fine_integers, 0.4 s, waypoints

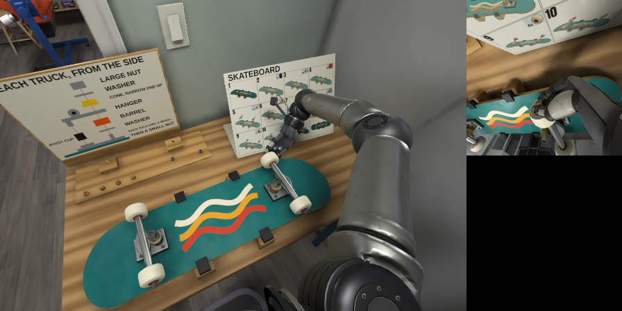R 457 -310 103, -31 93 -21, -1 -22 -98, 4, tips 13 26 105, 13 49 105, 5 36 62, -8 34 55. Base. Head -25 52. Camera 119 -34 636, 56 -26 -79, -42 -91 0
45666,-30957,10315,-17740,-2175,2900,409,1272,2618,10455,1318,4949,10544,538,3625,6200,-805,3360,5523,0,0,0,-4350,9058

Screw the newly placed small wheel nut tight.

45666,-30957,10515,-21914,-1549,3804,73,1346,3656,10156,1478,4022,10210,538,3626,5951,-805,3360,5323,-4,23,1,-4348,9056
